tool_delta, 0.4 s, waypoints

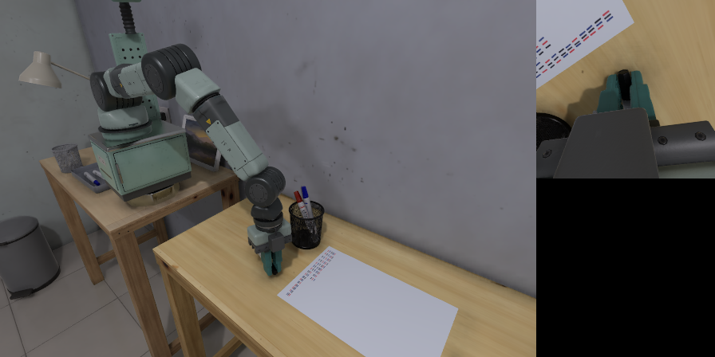R -10 519 547, 3 100 -6, -90 0 -44, 15. Camera 548, -2 44 90, 100 4 0

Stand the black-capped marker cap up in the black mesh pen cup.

R513451366526537484485
